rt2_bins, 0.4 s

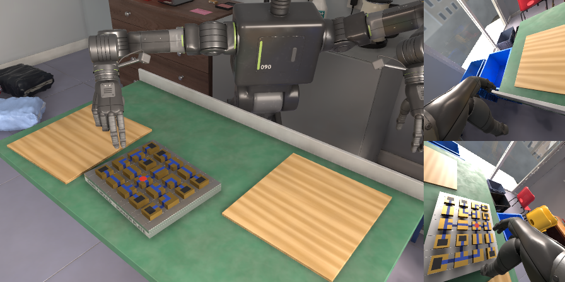R 444 -503 141, 0 0 -100, 99 10 0, 84, tips 15 -3 124, 24 96 126, 7 97 125, -10 40 66, -22 39 59. L 524 253 140, 0 0 -100, -100 2 0, 85, tips 15 3 124, 24 -96 126, 6 -97 126, -10 -40 66, -22 -39 60. Base. Camera 1321 -334 704, -82 7 -57, 9 100 0

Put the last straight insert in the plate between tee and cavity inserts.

1 128 128 128 128 128 128 31 128 128 128 128 128 128 128 128 128 128 128 128 128 128 128 128 128 128 128 128 128 30 128 128 128 128 128 128 128 128 128 128 128 128 128 128 128 128 128 128
